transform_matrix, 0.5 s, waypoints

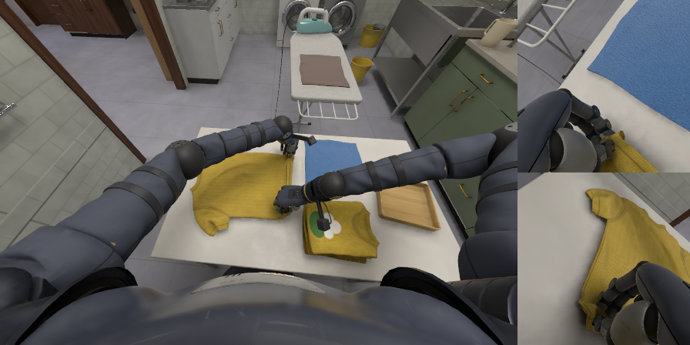R 342 -97 31, 0 -3 -100, 18 98 -3, 0, tips 17 44 122, 21 59 126, 4 57 125, -13 52 122, -28 54 110. L 591 -135 35, -17 2 -99, -85 50 16, 0, tips 17 -46 121, 23 -58 126, 4 -55 124, -13 -52 122, -28 -54 110. Base. Head 0 57. Camera 120 0 631, 54 0 -84, 0 -100 0
right matrix: -0.984 0.177 0.000 0.342 0.177 0.984 -0.035 -0.097 -0.006 -0.034 -0.999 0.031; gripper: 0.000; thumb: 0.017 0.044 0.122; index: 0.021 0.059 0.126; middle: 0.004 0.057 0.125; ring: -0.013 0.052 0.122; little: -0.028 0.054 0.110
left matrix: -0.498 -0.850 -0.171 0.591 -0.864 0.503 0.017 -0.135 0.072 0.156 -0.985 0.035; gripper: 0.000; thumb: 0.017 -0.046 0.121; index: 0.023 -0.058 0.126; middle: 0.004 -0.055 0.124; ring: -0.013 -0.052 0.122; little: -0.028 -0.054 0.110
base: 0.000 0.000 0.000
head: 0.001 0.999

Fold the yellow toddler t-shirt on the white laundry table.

right matrix: -0.984 0.177 -0.007 0.340 0.177 0.981 -0.075 -0.094 -0.006 -0.075 -0.997 0.026; thumb: 0.018 0.065 0.112; index: 0.020 0.041 0.118; middle: 0.004 0.049 0.122
left matrix: -0.469 -0.875 -0.121 0.593 -0.882 0.472 0.012 -0.134 0.047 0.113 -0.993 0.028; thumb: 0.019 -0.064 0.112; index: 0.020 -0.041 0.119; middle: 0.005 -0.050 0.122
base: 0.000 0.000 0.001
head: -0.002 0.999
